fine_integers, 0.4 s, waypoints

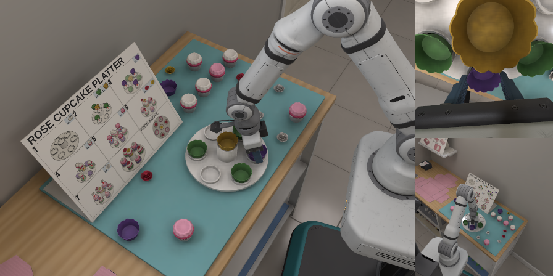R 438 -5 52, -24 -11 -97, 41 -91 0, 56. Camera 325 736 1096, 20 -56 -80, -95 -32 -1
43837,-471,5244,29883,6438,-3972,5632

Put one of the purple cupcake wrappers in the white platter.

43830,-474,5158,29824,6435,-3989,7331
